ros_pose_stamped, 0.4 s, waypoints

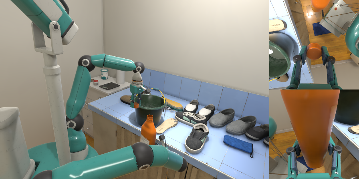R 482 149 85, -48 85 -22, 87 49 0, 60. L 413 291 278, -3 -2 -100, -85 -53 4, 38. Camera 296 -619 744, 11 92 -37, 99 -10 5
right_pose: {position: {x: 0.4815, y: 0.1490, z: 0.0847}, orientation: {x: -0.393, y: -0.675, z: -0.314, w: 0.540}}
right_gripper: {position: 0.0602}
left_pose: {position: {x: 0.4134, y: 0.2913, z: 0.2785}, orientation: {x: 0.875, y: -0.484, z: -0.005, w: 0.017}}
left_gripper: {position: 0.0379}

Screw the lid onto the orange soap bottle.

right_pose: {position: {x: 0.4815, y: 0.1489, z: 0.0849}, orientation: {x: -0.393, y: -0.675, z: -0.313, w: 0.540}}
right_gripper: {position: 0.0499}
left_pose: {position: {x: 0.4409, y: 0.2176, z: 0.3158}, orientation: {x: 0.881, y: -0.474, z: 0.001, w: 0.005}}
left_gripper: {position: 0.0281}
